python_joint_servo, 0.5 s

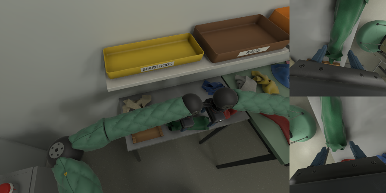R joints 79 47 -73 124 88 -101 -14, 628 -153 61, 0 0 -100, 100 -2 0, 73. L joints 88 31 -85 117 90 -95 -4, 633 -9 60, 0 0 -100, -100 1 0, 68. Torso joints 454. Base. Camera 417 211 748, 52 -9 -85, -21 -98 -3
right.servo_j([1.380, 0.828, -1.283, 2.163, 1.533, -1.762, -0.241])
right.gripper.move(0.073)
left.servo_j([1.541, 0.534, -1.478, 2.044, 1.571, -1.652, -0.076])
left.gripper.move(0.068)
torso.move(0.454)
base.move(0.000, 0.000, 0.000)

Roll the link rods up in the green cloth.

right.servo_j([1.377, 0.812, -1.284, 2.168, 1.531, -1.762, -0.191])
right.gripper.move(0.098)
left.servo_j([1.540, 0.536, -1.478, 2.035, 1.571, -1.653, -0.117])
left.gripper.move(0.088)
